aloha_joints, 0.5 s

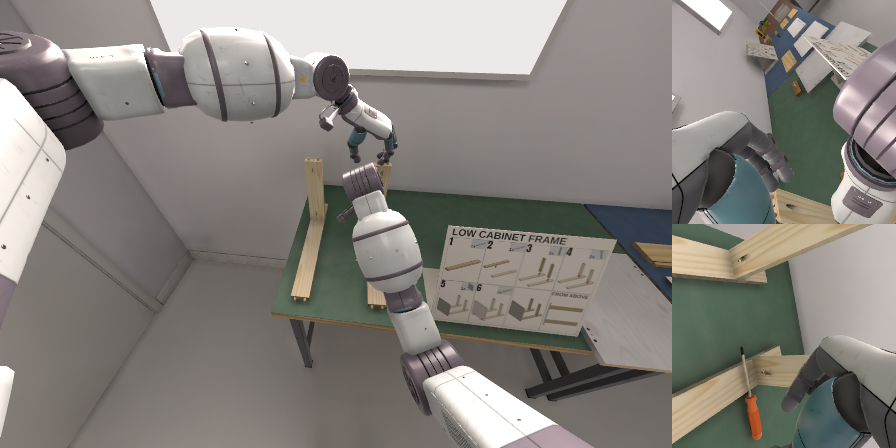R joints 36 0 -21 103 -21 -98 -21, 701 -129 981, 3 -61 -79, 93 30 -20, 25, tips 21 26 153, 22 89 155, 9 55 93. L joints 109 29 -100 90 -76 43 145, 745 -70 1177, 29 -1 -96, -6 100 -3, 47, tips 21 -24 153, 34 -92 154, 9 -92 154. Torso joints 556. Base. Head 2 46. Camera 125 4 1538, 70 3 -72, 4 -100 0
[1.901, 0.506, -1.750, 1.578, -1.330, 0.750, 2.534, 0.39, 0.021, -0.024, 0.153, 0.034, -0.092, 0.154, 0.009, -0.092, 0.154, 0.627, 0.000, -0.360, 1.797, -0.364, -1.713, -0.370, 0.21, 0.021, 0.026, 0.153, 0.022, 0.089, 0.155, 0.009, 0.055, 0.093, 0.556, 0.000, 0.000, 0.000, 0.036, 0.802]

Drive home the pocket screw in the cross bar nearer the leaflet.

[1.900, 0.508, -1.750, 1.579, -1.329, 0.750, 2.533, 0.39, 0.022, -0.024, 0.153, 0.034, -0.092, 0.154, 0.009, -0.091, 0.154, 0.592, 0.203, -0.332, 1.715, -0.053, -1.417, 0.115, 0.21, 0.022, 0.027, 0.153, 0.022, 0.089, 0.154, 0.009, 0.054, 0.093, 0.556, 0.000, 0.000, 0.000, 0.037, 0.802]
